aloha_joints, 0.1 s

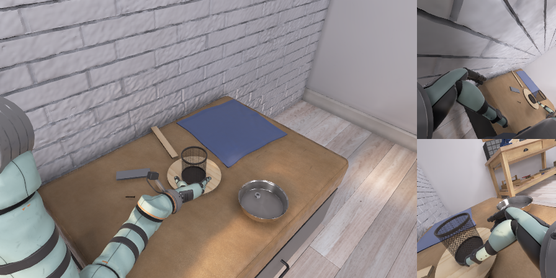R joints 8 12 20 96 -51 -27 161, 506 -497 71, 92 -2 -38, -1 -100 5, 61, tips 14 -11 103, 13 87 105, 5 38 68. L joints -22 24 -25 141 34 -23 70, 313 73 182, 21 -95 -25, -90 -28 33, 81, tips 13 10 103, 18 -89 104, 3 -89 105. Torso joints 18. Camera -125 -513 731, 78 -3 -62, 0 -100 5
[-0.392, 0.427, -0.433, 2.455, 0.596, -0.402, 1.230, 1.00, 0.013, 0.010, 0.103, 0.018, -0.089, 0.104, 0.003, -0.089, 0.105, 0.143, 0.205, 0.355, 1.668, -0.889, -0.476, 2.816, 0.76, 0.014, -0.011, 0.103, 0.013, 0.087, 0.105, 0.005, 0.038, 0.068, 0.018]

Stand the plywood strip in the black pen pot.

[-0.392, 0.427, -0.433, 2.455, 0.596, -0.402, 1.230, 1.00, 0.013, 0.010, 0.103, 0.018, -0.089, 0.104, 0.003, -0.089, 0.105, 0.144, 0.205, 0.356, 1.668, -0.890, -0.476, 2.816, 0.75, 0.013, -0.011, 0.103, 0.013, 0.089, 0.104, 0.005, 0.037, 0.063, 0.018]
